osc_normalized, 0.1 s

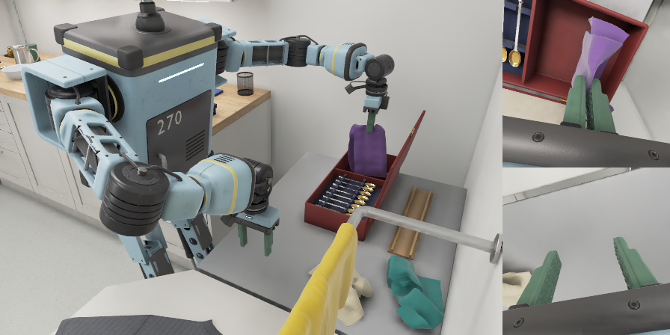R 366 -92 93, 1 0 -100, -100 0 -1, 60. L 470 506 201, -1 0 -100, -9 100 0, 4. Base. Camera 747 -718 750, -45 73 -50, 86 51 -2

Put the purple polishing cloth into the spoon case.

[0.000, 0.000, 0.000, 0.000, 0.000, 0.000, -0.10, 0.000, -0.033, -0.043, 0.000, 0.000, -0.011, 1.00, 0.000, 0.000, 0.000]
